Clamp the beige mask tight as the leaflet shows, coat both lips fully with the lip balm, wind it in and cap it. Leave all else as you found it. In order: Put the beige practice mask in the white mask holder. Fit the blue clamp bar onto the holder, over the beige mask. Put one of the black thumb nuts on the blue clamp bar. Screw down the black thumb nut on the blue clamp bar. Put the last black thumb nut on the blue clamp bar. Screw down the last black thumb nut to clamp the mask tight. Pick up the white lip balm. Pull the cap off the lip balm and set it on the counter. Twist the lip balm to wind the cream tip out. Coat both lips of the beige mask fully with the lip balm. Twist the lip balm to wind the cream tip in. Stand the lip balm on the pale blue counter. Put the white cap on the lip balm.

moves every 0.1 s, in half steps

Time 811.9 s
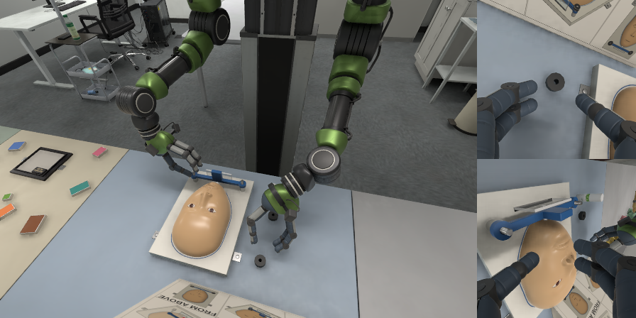C546 R462629363569564465559423476040t500471646i512528647m488528647e479559449 L515643314469579447405471513043t500531645i512470646m488471646e578561410

R473494497526576467500
R477494499522564472500
R483496498517552478500
R487496499513540482500
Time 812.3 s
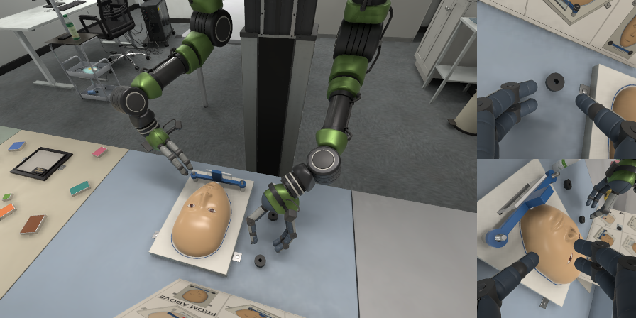C546 R458628362561558447529421447040t500471646i512528647m488528647e480559448 L515643314469579447405471513043t500531645i512470646m488471646e578561410

R492498501511528488500
R496498502
hold
hold
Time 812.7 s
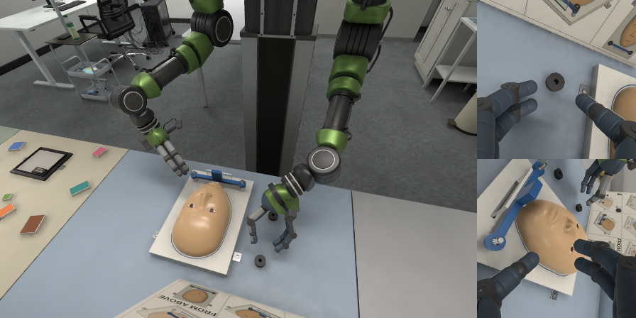C546 R456628362558558442518422440040t500471646i512528647m488528647e481559447 L515643314469579447405471513043t500531645i512470646m488471646e578561410

hold
L495500493512500492500
L490500484525500484500
L484500473538500478500
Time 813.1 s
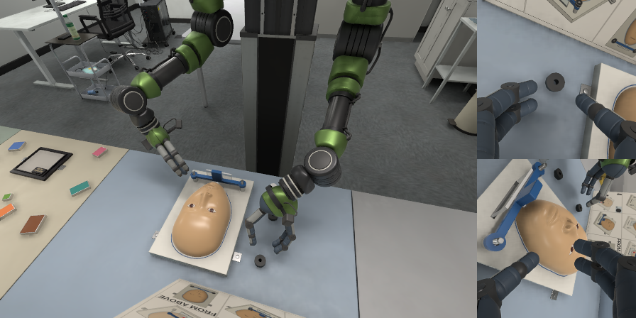C546 R457627362558558442518422440040t500471646i512528647m488528647e481559447 L514643313471583452404474512043t500531645i512470646m488471646e577561407

L481504470546500472500
L482510469552500468500
L484516470553500467500
L487522475551498470500
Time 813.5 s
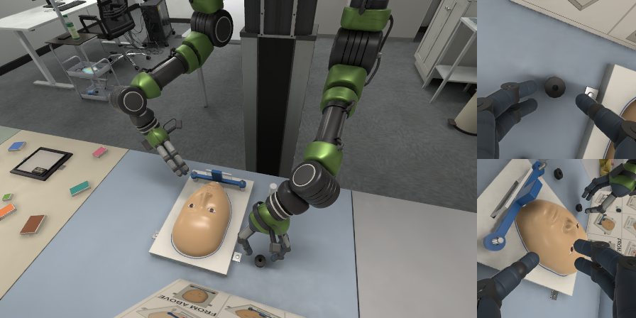C546 R456628362558558442518422440040t500471646i512528647m488528647e481559447 L512645308486596476401487507043t500531645i512470646m488471646e570561392

L490526481545498473500
L494530489534500479500
L497530495522500487500
L500528500511500494500
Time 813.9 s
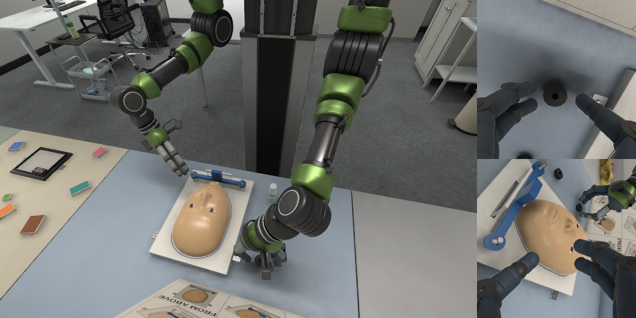C546 R456628362558558443518422440040t500471646i512528647m488528647e481559448 L510651306499600499400499505043t500531645i512470646m488471646e562557376

L500524503t500497500i500503500m500503500
Lt500496500i500504500m500504500
hold
Lt500496500i500504500m500504500
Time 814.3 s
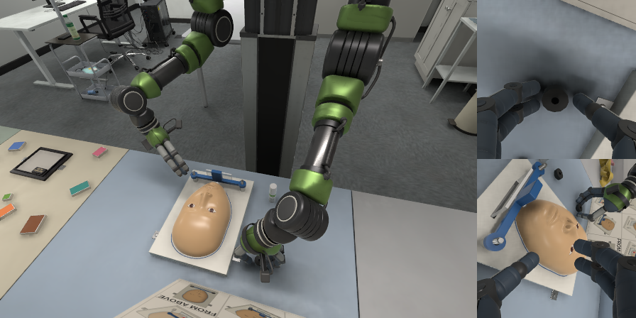C546 R456628362558558442518422440040t500471646i512528647m488528647e481559448 L510654306500600500400500504036t500527645i512474646m488475646e561556373

Lt500496500i500504500m500504500
Lt500496500i500504500m500504500
Lt500496500i500504500m500504500
Lt500496501i500504501m500504501
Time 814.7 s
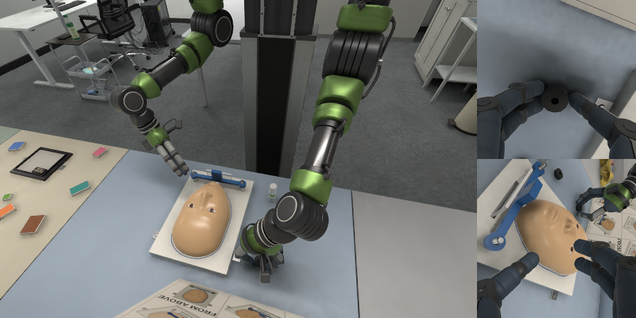C546 R456628362558558442518422440040t500471646i512528647m488528647e481559448 L510654306500600500400500504027t500522645i512478646m488479646e561556373

Lt500496501i500504501m500504501
L502500501t500501500i500504500m500501500
L502500501i500502500m500499500
Lt500494498i500503499m500504499
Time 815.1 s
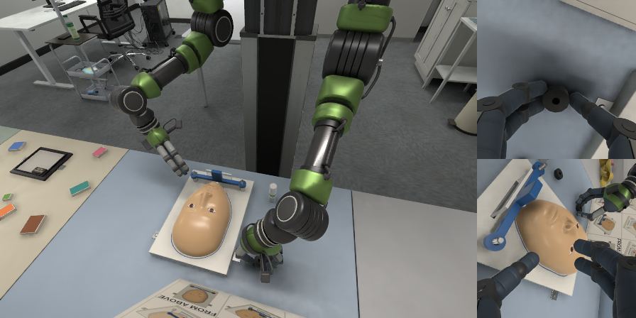C546 R456628362558558442518422440040t500471646i512528647m488528647e481559448 L510654306500600500400500504025t500523646i512481647m488480647e561556373

Lt500488497i500505498m500508498
Lt500491497i500504498m500506498
Lt500492498i500506498m500507498
Lt500492498i500507498
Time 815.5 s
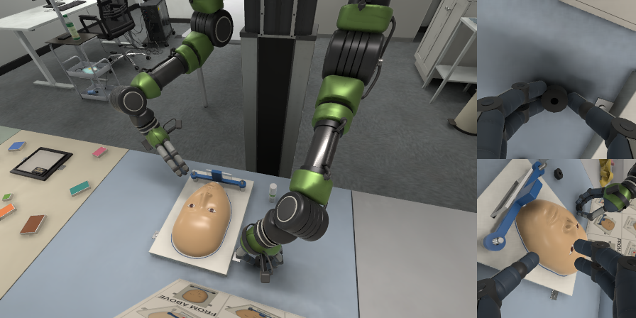C546 R456628362558558442518422440040t500471646i512528647m488528647e481559448 L510654306500600500400500504022t500520645i512480646m488480647e561556373

Lm500508498
hold
Lt500491497m500508497
hold
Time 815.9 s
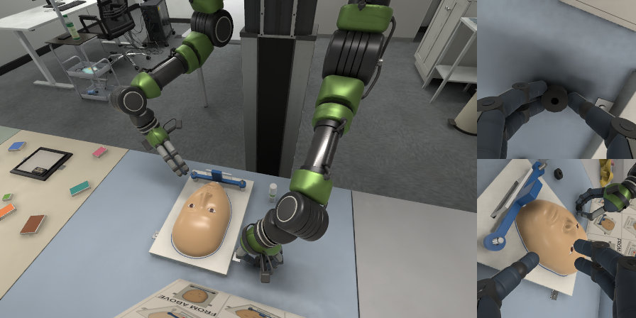C546 R456628362558558442518422440040t500471646i512528647m488528647e481559448 L510654306500600500400500504022t500520645i512481646m488481647e561556373

Li500507498m500508497
L500490503t500490497
L500474506i500508498
L496460520500498497500m500509498
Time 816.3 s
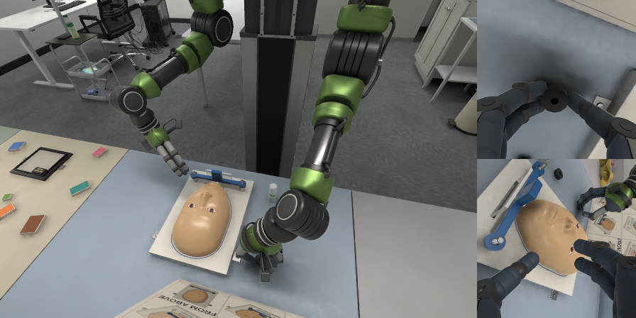C546 R456628362558558442518422440040t500471646i512528647m488528647e481559448 L510653306500600500400500504022t500520645i512481646m488481646e561556374

L491452543498494496500m500509497
L488452572498490496500t500490496i500508497
L483452597497486495500
L480454613497482497500t500489496i500509497m500510497
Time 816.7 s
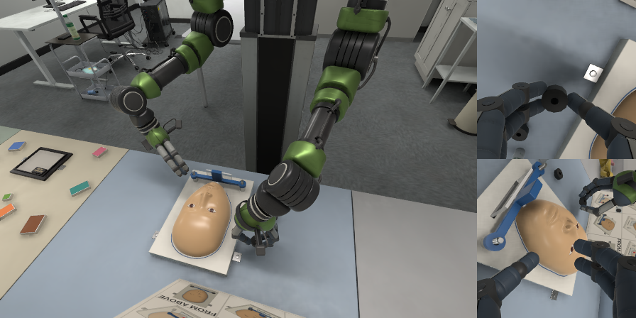C546 R456628362558558442518422440040t500471646i512528647m488528647e481559448 L508644317503600499400503498021t500519645i512481646m488481647e566559386

L478456622497480497500
L479458623497480500500
L481460622500482500500
L482464615500484500500
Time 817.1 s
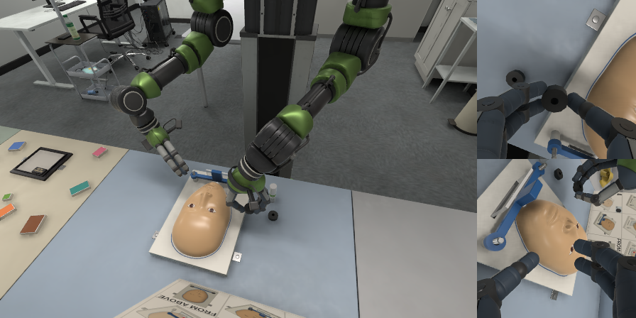C546 R456628362558558442518422440040t500471646i512528647m488528647e481559448 L504637337504600498401504487021t500519645i512481646m488481647e575561402

L483470607503484500500
L483474597503486500500
L486478586504486501500
L488486574503488503500
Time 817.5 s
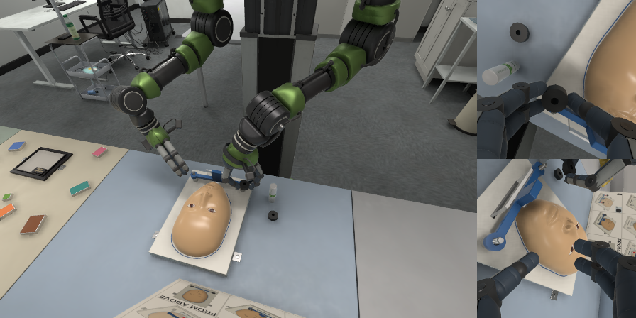C546 R456628362558558442518422440040t500471646i512528647m488528647e481559447 L501633353504600499402504479021t500519645i512481646m488481647e583560408

L490494563503490503500
L493506547503494503500
L496516529
L498518514
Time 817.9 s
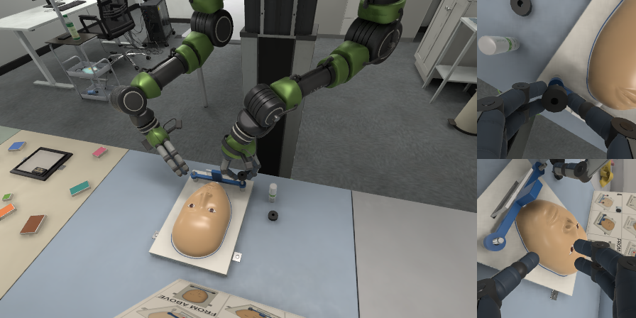C546 R456628362558558442518422440040t500471646i512528647m488528647e481559447 L500634361503600500403503476021t500519645i512481646m488481647e587560409

L500512506
hold
L502502501
hold
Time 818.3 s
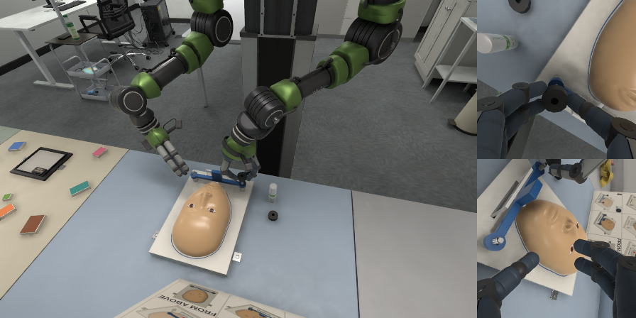C546 R456628362558558442518422440040t500471646i512528647m488528647e481559447 L500635361503600501403503476021t500519645i512481646m488481647e587560409

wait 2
L502502501
L502506501
L500508500497498500500
L500508500
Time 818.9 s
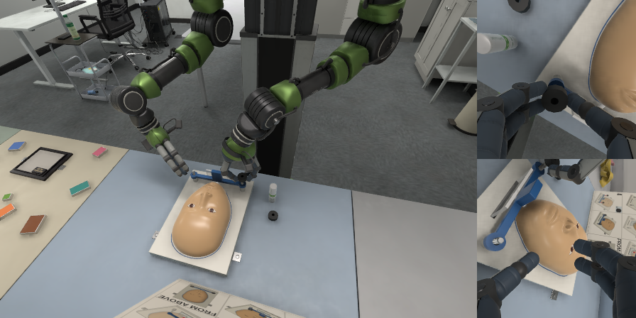C546 R456628362558558442518422440040t500471646i512528647m488528647e481559447 L500636361503600501403503476021t500519645i512481646m488481647e587560409

L499506502
L499506502500500500500
L502504501
L503506503
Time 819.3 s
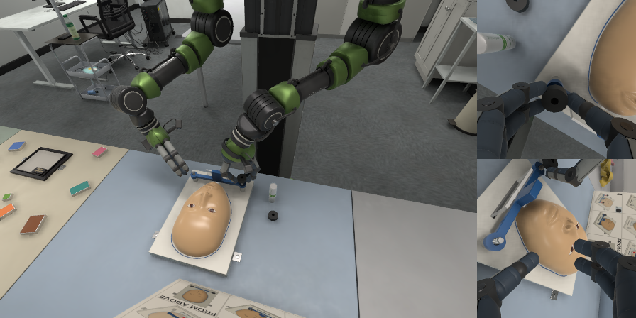C546 R456628362558558442518422440040t500471646i512528647m488528647e481559447 L499637361503600500403503475021t500519645i512481646m488481647e586560409

L503508503
L502510501
L500510500
L500510500
